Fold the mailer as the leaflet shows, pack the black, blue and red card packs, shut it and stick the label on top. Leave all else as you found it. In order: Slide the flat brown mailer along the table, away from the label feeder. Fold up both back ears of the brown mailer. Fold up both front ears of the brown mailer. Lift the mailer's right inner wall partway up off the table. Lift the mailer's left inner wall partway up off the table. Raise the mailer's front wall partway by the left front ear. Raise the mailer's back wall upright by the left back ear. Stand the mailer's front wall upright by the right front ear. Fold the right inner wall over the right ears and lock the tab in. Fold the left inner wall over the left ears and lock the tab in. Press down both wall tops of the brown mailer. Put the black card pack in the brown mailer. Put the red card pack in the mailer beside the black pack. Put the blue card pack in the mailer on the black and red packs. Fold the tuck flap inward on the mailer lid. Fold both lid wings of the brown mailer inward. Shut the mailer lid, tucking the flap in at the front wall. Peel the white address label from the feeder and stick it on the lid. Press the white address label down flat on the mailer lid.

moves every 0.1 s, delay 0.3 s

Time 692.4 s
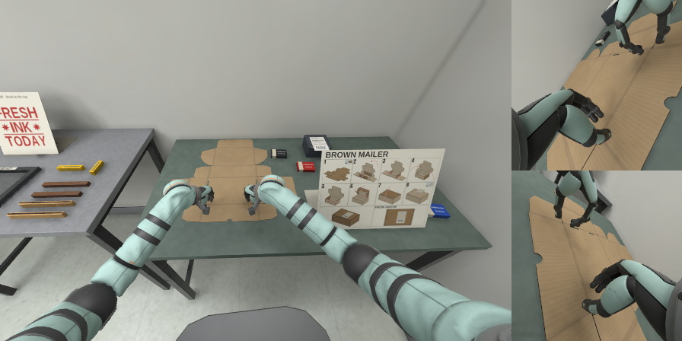C545 R492655354501600503443498582020t513523604i518555605m504557605e558614282 L449654352500600503474503404021t513477604i518445605m504443605e412616262 E495542

hold
hold
L501497499
R500497499 L501496498
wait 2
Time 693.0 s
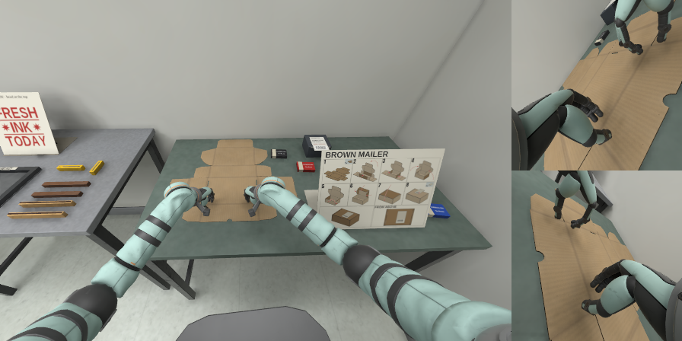C545 R492655354500600504443497582024t513521605i518558605m503558605e558615282 L449655352500600503474503403025t513479605i518442605m504442605e412617262 E495542

R500499499 L500500499
R500506499 L500506499
R500512499 L500512499
R501511499 L500511499
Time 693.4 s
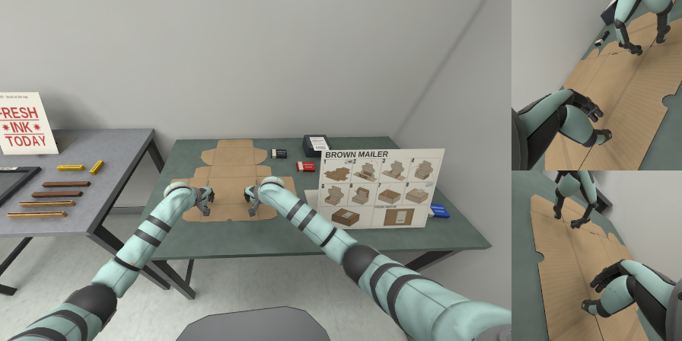C545 R492655354500600504443497582024t513521605i518558605m503558605e558615282 L449655352500600503474503404025t513479605i518442605m504442605e412617262 E495542

R501507499 L500508499
R500505499 L500506499
R500505498 L500504499
R497505495500501500500 L497505497500501500500
